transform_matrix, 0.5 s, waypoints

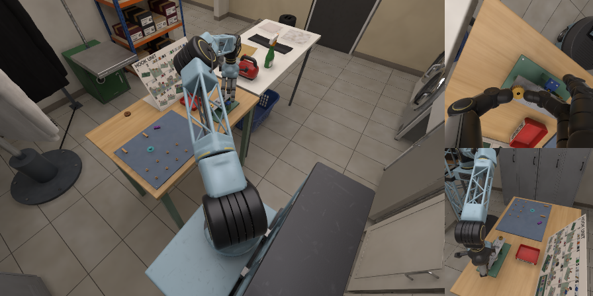R 562 -696 82, -6 9 -99, -48 87 10, 17, tips 0 -22 157, 30 95 176, 0 18 160, -30 95 176. Base. Camera -16 145 863, 36 -47 -81, -80 -60 0
matrix: -0.877 -0.476 -0.059 0.562 -0.480 0.873 0.085 -0.696 0.011 0.103 -0.995 0.082; gripper: 0.017; thumb: 0.000 -0.022 0.157; index: 0.030 0.095 0.176; middle: 0.000 0.018 0.160; ring: -0.030 0.095 0.176
base: 0.000 0.000 0.000

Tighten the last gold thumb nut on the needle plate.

matrix: -0.874 -0.482 -0.059 0.563 -0.486 0.870 0.085 -0.696 0.011 0.103 -0.995 0.081; gripper: 0.026; thumb: 0.000 -0.026 0.157; index: 0.030 0.106 0.170; middle: 0.000 0.023 0.161; ring: -0.030 0.106 0.170
